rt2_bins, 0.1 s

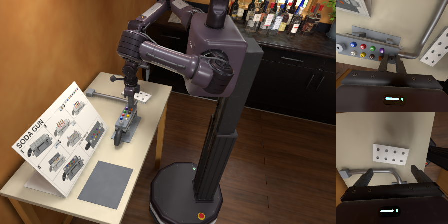R 367 -282 1017, 0 0 -100, -96 27 0, 110. L 389 -82 980, 0 0 -100, -13 -99 0, 21. Base. Camera 314 929 1812, -9 -75 -66, -100 5 9

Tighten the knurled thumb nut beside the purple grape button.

0 128 128 128 128 128 128 1 128 128 128 128 128 86 255 128 128 128
